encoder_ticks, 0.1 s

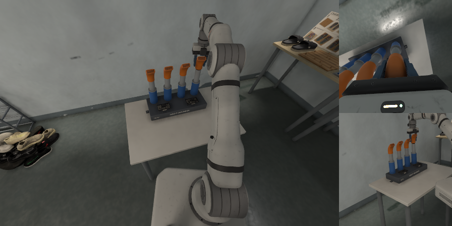R joints -1 49 49 0 83 -1, 757 13 299, 0 1 -100, 4 -100 -1, 48. Torso joints 448. Base. Camera -1 155 753, 62 4 -79, 6 -100 0
2036,2603,2603,2051,2987,2033,48,448,0,0,2048

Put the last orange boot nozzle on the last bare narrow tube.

2037,2602,2614,2051,2978,2033,44,448,0,0,2048
